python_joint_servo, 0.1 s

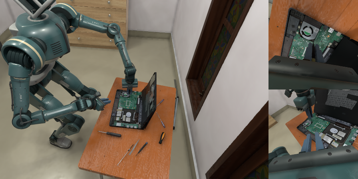R joints -3 33 -33 110 -125 31 -34, 397 -60 133, 51 72 -48, 82 -58 0, 14. L joints 76 16 -118 65 89 -55 -19, 508 113 65, 1 1 -100, 95 30 1, 9. Torso joints 253. Base. Camera 686 -828 1069, -11 70 -71, 98 20 5
right.servo_j([-0.058, 0.571, -0.575, 1.919, -2.183, 0.541, -0.599])
right.gripper.move(0.014)
left.servo_j([1.322, 0.276, -2.065, 1.140, 1.558, -0.963, -0.329])
left.gripper.move(0.009)
torso.move(0.253)
base.move(0.000, 0.000, 0.000)

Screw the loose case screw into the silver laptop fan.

right.servo_j([-0.057, 0.570, -0.572, 1.924, -2.188, 0.548, -0.593])
left.servo_j([1.321, 0.277, -2.074, 1.137, 1.573, -0.958, -0.889])
left.gripper.move(0.000)
torso.move(0.250)
